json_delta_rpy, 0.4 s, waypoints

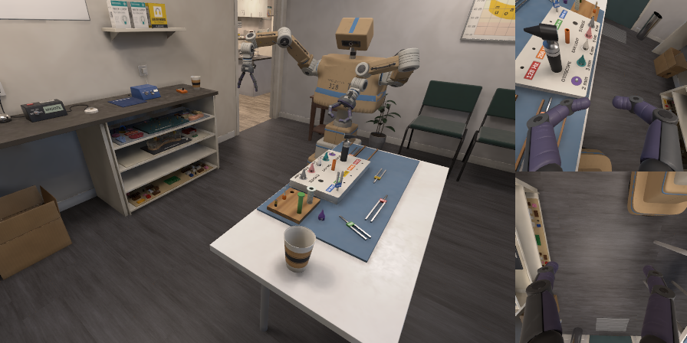R 418 -527 251, 0 0 -100, 0 100 0, 126, tips 0 -74 146, 0 74 147. L 507 128 195, 73 -14 -67, 13 -93 34, 30, tips 0 24 130, 0 -23 130. Base. Camera 1825 607 634, -70 -52 -49, -60 80 2

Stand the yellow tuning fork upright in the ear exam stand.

{"right": {"position": {"x": 0.0, "y": 0.1, "z": 0.2}}, "left": {"position": {"x": 21.6, "y": 57.7, "z": -19.3}, "rotation": {"roll": -20.4, "pitch": 14.9, "yaw": 23.5}, "thumb": {"thumb_x": 0.0, "thumb_y": 0.5, "thumb_z": 0.3}, "index": {"index_x": 0.0, "index_y": -0.3, "index_z": 0.1}}, "base": {"forward": -0.2, "left": 0.2, "turn_left": -0.1}}
